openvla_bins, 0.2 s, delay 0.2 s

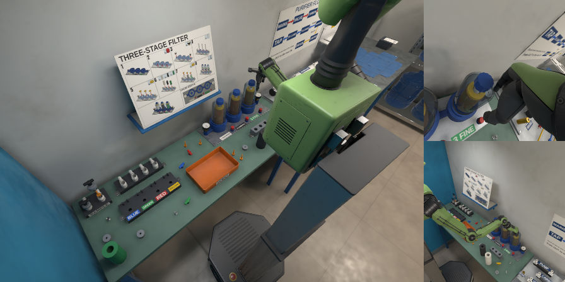R 280 -342 1323, -3 64 77, 18 -75 63, 33, tips 15 13 124, 15 78 125, 6 44 74, -10 40 66. Base. Camera 1010, 3 -64 -77

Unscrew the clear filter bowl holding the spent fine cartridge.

118 125 131 131 124 144 69 128 134 128 128 123 128 128 128 127 128 128 128 128 128 128
